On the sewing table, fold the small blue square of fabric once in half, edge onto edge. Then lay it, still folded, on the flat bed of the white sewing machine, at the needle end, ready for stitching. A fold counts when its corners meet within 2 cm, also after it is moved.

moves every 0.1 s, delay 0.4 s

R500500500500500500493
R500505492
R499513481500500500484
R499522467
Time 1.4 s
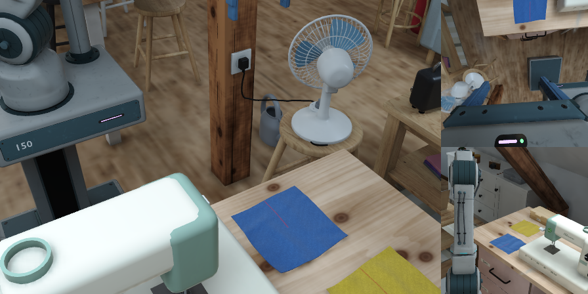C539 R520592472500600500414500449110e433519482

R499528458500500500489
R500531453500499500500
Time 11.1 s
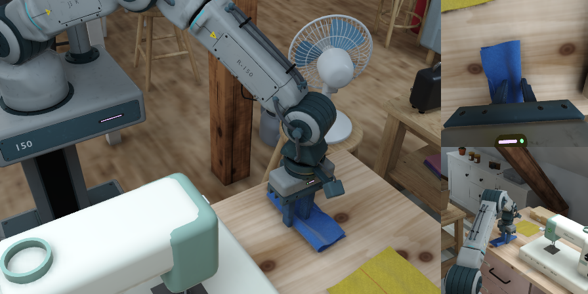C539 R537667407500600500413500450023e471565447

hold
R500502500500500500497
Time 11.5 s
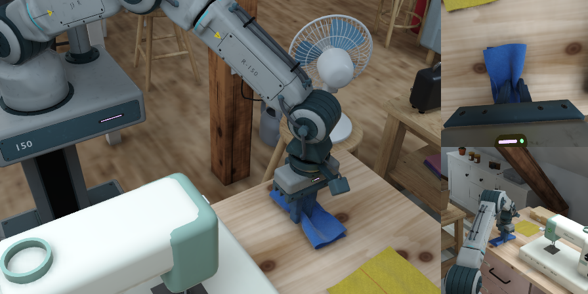C539 R539667409501600500413501450011e472566447

hold
hold
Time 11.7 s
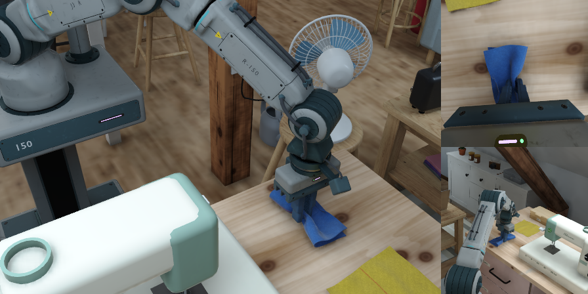C539 R539667409501600500413501450008e472566448

hold
R496493499499500503500
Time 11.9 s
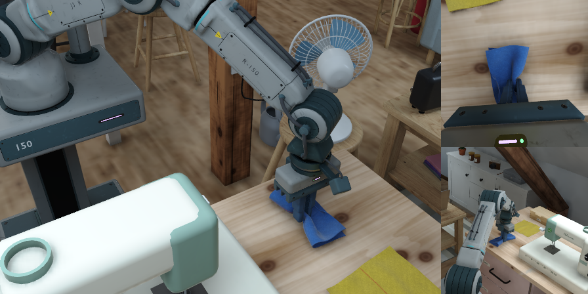C539 R539667409500600500413500450006e472566448

R493482496497500506500
R490472489494500510500
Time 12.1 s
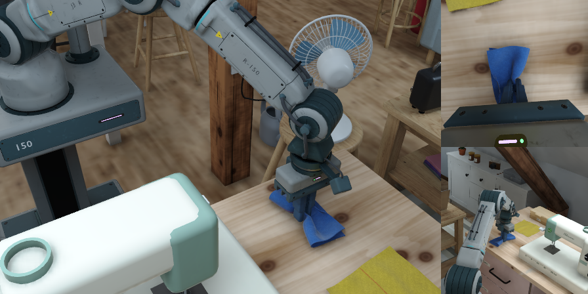C539 R539667409500600500413500450006e472566448

R487468483493500512500
R484469476492500514497
R482471472492500515500
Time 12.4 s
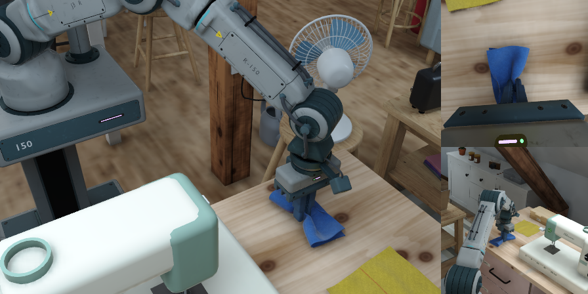C539 R538664408496600498413496450004e472565449

R485476475492500513500
R489481481494501510500
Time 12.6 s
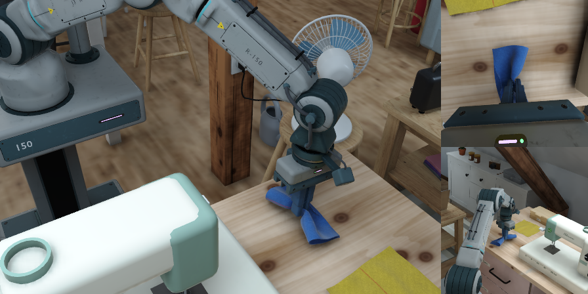C539 R535658405488599493414486451005e473565451

R493490490
R497497496499500502504
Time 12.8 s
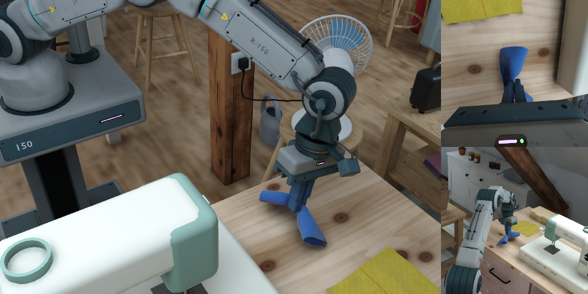C539 R532651399478597488416475452003e474566451

hold
hold
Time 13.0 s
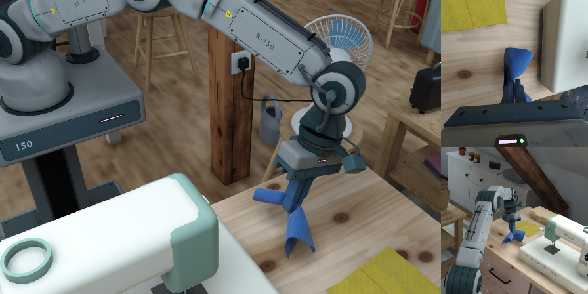C539 R529647395471594483418466453003e475568450

hold
hold
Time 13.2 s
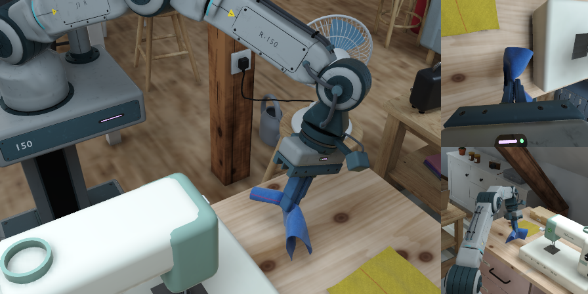C539 R529647394469594483419465454004e475569450

hold
hold
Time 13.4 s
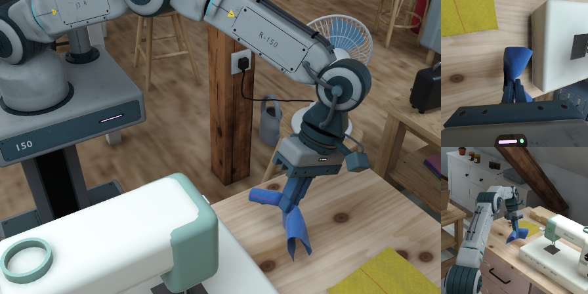C539 R529647394469594482419465454003e475569450

hold
hold
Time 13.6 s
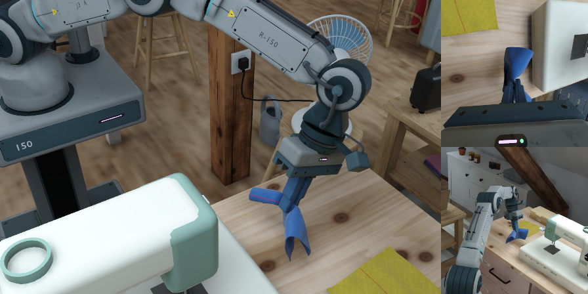C539 R529647394469594482419465454003e475569450

hold
hold
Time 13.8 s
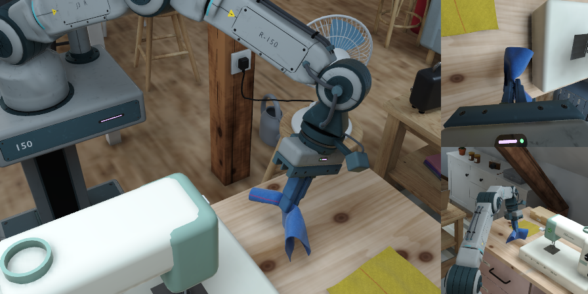C539 R529647394469594483419465454003e475569450

hold
hold
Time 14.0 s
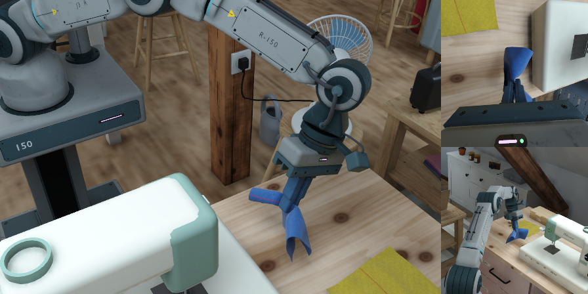C539 R529647394469594483419465454003e475569450

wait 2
R496497490498500504500
R491495479495500508500
R486494469493500512500
R484493465492500513500
R482494466492500514500
R480496470492500514500
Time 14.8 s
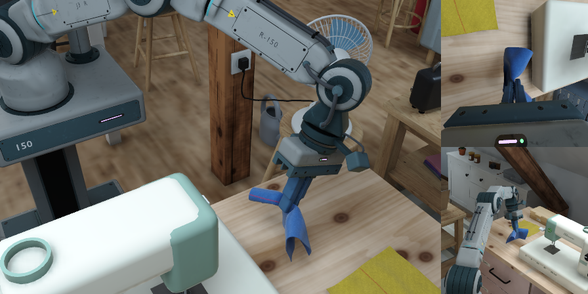C539 R527645390465591480421459455003e476572449

R478499477492500514500
R477500483492500513500
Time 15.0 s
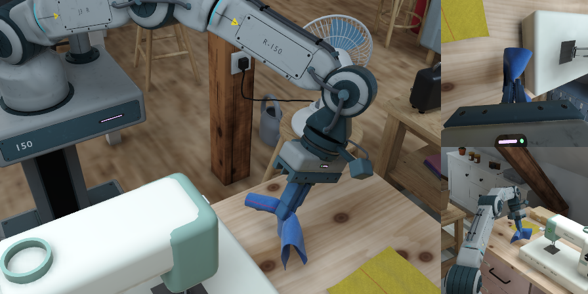C539 R524644383456586475425450457003e477579446

R476502486492500513500
R476502487492500513500
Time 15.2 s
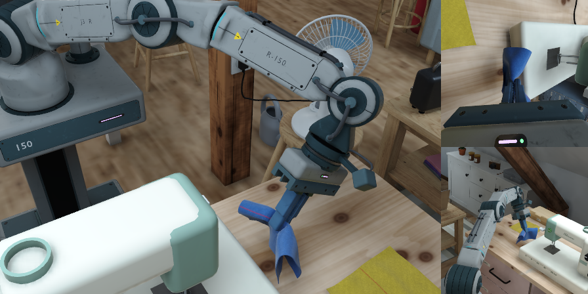C539 R521643378450582472429443459003e477587443

R476503486493500512500
R475503485494500511500
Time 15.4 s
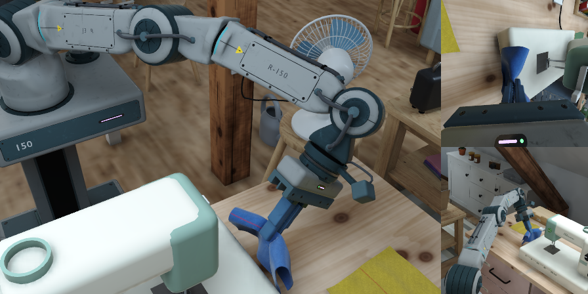C539 R515643373441573466436432464003e478589442

R475504485495500508500
R476506486497500506500
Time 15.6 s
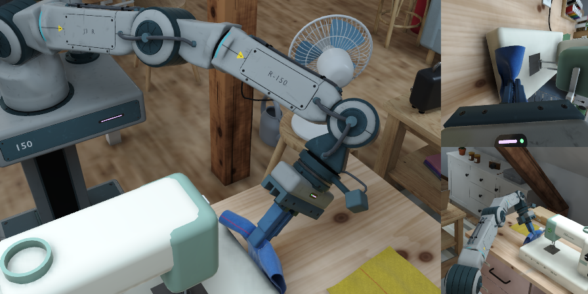C539 R510644370434566463443425468003e478590443

R481507489498500503500
R486508492
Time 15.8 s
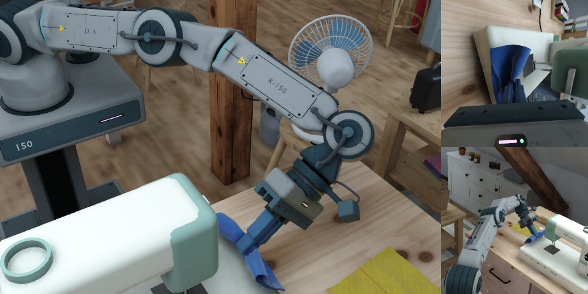C539 R505644367430559460449419471003e479590444

R493505496
hold
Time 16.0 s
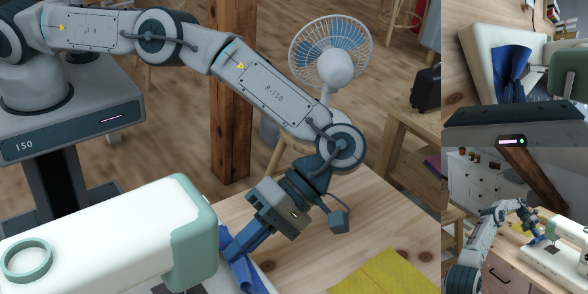C539 R500645364427554458453416473003e478589444

hold
R496495498500500500534
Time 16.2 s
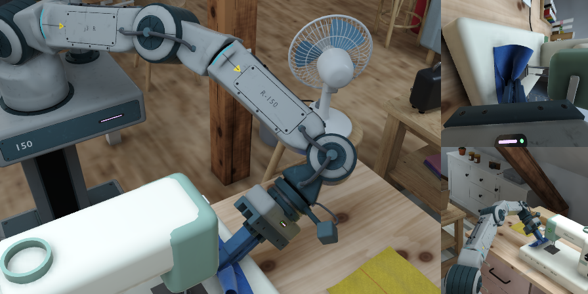C539 R497647363426553458454415474003e478588444

R493489496
R494490497
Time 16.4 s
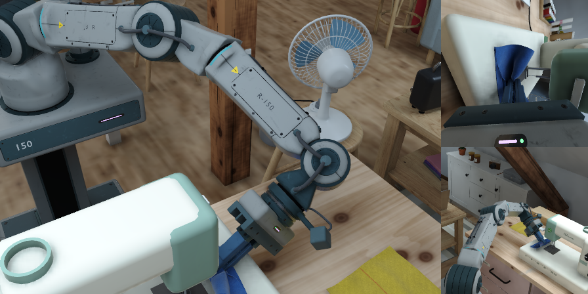C539 R496647362426553458454415474003e478588444

R500500500
R508494504
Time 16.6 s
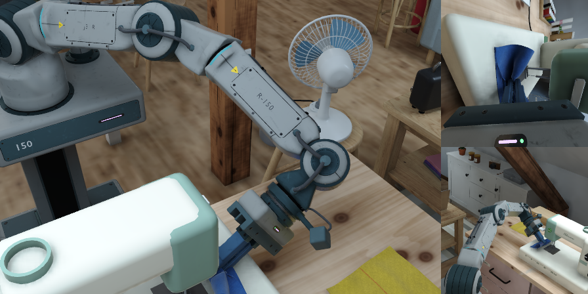C539 R496647362426553458454415474009e478587444

R515487510
R524481518501500499500
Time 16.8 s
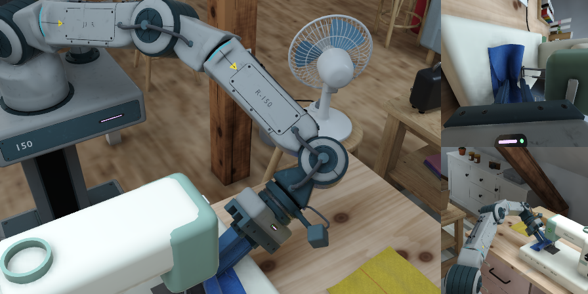C539 R494644361426553458454415474037e477585444

R528479524502500498516
R528479526504500494500
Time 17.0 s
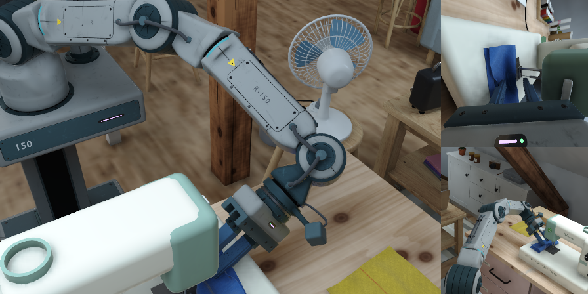C539 R495643362426553458454415474037e478585444

R525479525506500489526
R521478523508500486500
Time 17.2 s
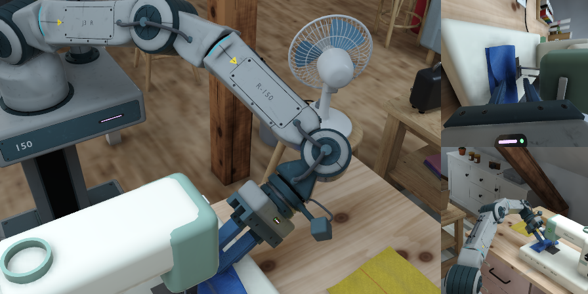C539 R498640364426553458454415474037e478585445

R519480521508500486508
R516485517507500488500
